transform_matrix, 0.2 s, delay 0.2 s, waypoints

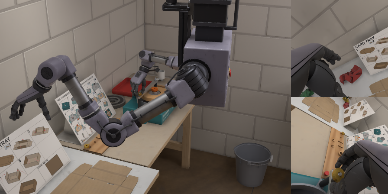R 449 -562 182, 1 -1 -100, 48 88 0, 33, tips 15 23 124, 23 71 126, 5 71 125, -11 40 66, -27 38 59. L 593 425 527, 0 0 -100, -100 0 0, 96, tips 15 12 123, 26 -105 124, 5 -106 125, -16 -106 122, -40 -102 103. Base. Camera -112 1562 1202, 22 -88 -43, -97 -23 -1
right matrix: -0.876 0.481 0.011 0.449 0.481 0.877 -0.011 -0.562 -0.015 -0.004 -1.000 0.182; gripper: 0.033; thumb: 0.015 0.023 0.124; index: 0.023 0.071 0.126; middle: 0.005 0.071 0.125; ring: -0.011 0.040 0.066; little: -0.027 0.038 0.059
left matrix: 0.000 -1.000 0.000 0.593 -1.000 0.000 0.002 0.425 -0.002 0.000 -1.000 0.527; gripper: 0.096; thumb: 0.015 0.012 0.123; index: 0.026 -0.105 0.124; middle: 0.005 -0.106 0.125; ring: -0.016 -0.106 0.122; little: -0.040 -0.102 0.103
base: 0.000 0.000 0.000

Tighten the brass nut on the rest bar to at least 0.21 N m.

right matrix: -1.000 0.011 0.002 0.449 0.011 1.000 0.003 -0.561 -0.002 0.003 -1.000 0.183; gripper: 0.034; index: 0.022 0.071 0.126; ring: -0.012 0.041 0.066
left matrix: 0.000 -1.000 0.000 0.593 -1.000 0.000 0.000 0.425 0.000 0.000 -1.000 0.527
